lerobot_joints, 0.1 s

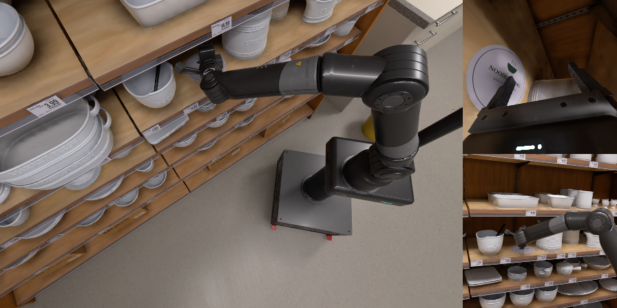R joints 89 28 -6 88 -85 57 23, -173 -699 81, -87 -41 -27, -25 -10 96, 110. Camera 399 -500 624, -36 -6 -93, -18 98 0
{"j1.pos": 88.7, "j2.pos": 28.2, "j3.pos": -5.6, "j4.pos": 88.4, "j5.pos": -85.5, "j6.pos": 56.7, "j7.pos": 22.7, "grip.pos": 100}

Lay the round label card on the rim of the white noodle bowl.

{"j1.pos": 88.6, "j2.pos": 28.5, "j3.pos": -5.7, "j4.pos": 88.8, "j5.pos": -85.8, "j6.pos": 56.6, "j7.pos": 23.4, "grip.pos": 100}
